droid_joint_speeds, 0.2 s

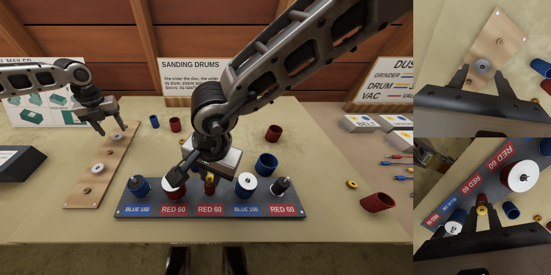R joints 132 5 -124 123 -61 48 121, 281 -9 936, 0 0 -100, 45 89 0, 23. L joints 103 55 -115 84 99 -77 49, 492 352 902, -1 0 -100, 38 -92 -1, 59. Torso joints 387. Base. Head 0 47. Camera 120 0 1259, 68 0 -73, 0 -100 0

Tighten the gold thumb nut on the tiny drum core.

[0.00, 0.00, 0.00, 0.00, 0.00, 0.00, 0.00, 0.67, -0.14, -0.02, -0.01, -0.03, -0.05, 0.13, 0.00, 0.46, 0.000, 0.000, 0.000, 0.00, 0.00, 0.00]
